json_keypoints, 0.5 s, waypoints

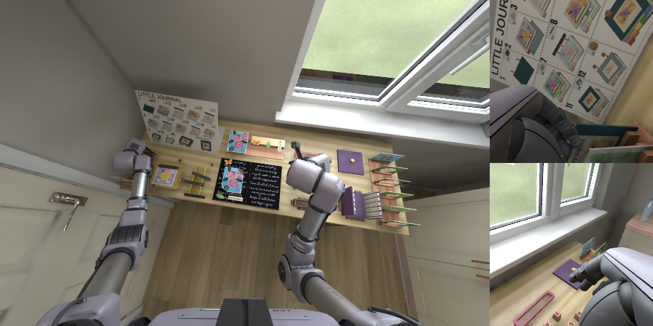R 455 -232 1152, 42 8 -90, 18 -98 0, 96, tips 15 -12 123, 26 105 124, 5 106 125, -16 106 122, -40 102 103. L 585 560 944, 15 56 -82, -98 21 -3, 15, tips 15 -32 124, 22 -62 125, 5 -61 125, -11 -40 66, -27 -38 59. Base. Camera 216 0 1722, 37 0 -93, 1 -100 0
{"right": {"points": [404.7, -241.5, 1260.2, 444.8, -175.0, 1151.9, 465.8, -289.1, 1151.7], "thumb": [15.0, -12.0, 123.1], "index": [25.9, 105.4, 124.4], "middle": [5.0, 106.3, 125.3], "ring": [-16.1, 106.2, 121.7], "little": [-39.7, 102.0, 103.2]}, "left": {"points": [567.6, 493.2, 1042.1, 568.4, 563.9, 943.7, 602.2, 556.5, 944.7], "thumb": [14.6, -32.0, 124.3], "index": [21.7, -61.6, 125.4], "middle": [5.0, -61.4, 124.9], "ring": [-11.3, -40.0, 65.8], "little": [-27.1, -37.7, 59.4]}, "base": [0.0, 0.0, 0.000]}

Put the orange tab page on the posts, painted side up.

{"right": {"points": [404.7, -241.5, 1260.2, 444.7, -175.1, 1151.9, 465.7, -289.1, 1151.7]}, "left": {"points": [570.6, 507.2, 1022.0, 578.0, 576.7, 923.8, 600.4, 571.7, 924.6], "thumb": [14.6, -38.6, 124.3], "index": [20.6, -53.8, 125.6], "middle": [5.0, -56.3, 125.0], "ring": [-11.3, -40.0, 65.7], "little": [-27.3, -37.1, 58.7]}, "base": [-0.4, -0.6, 0.000]}
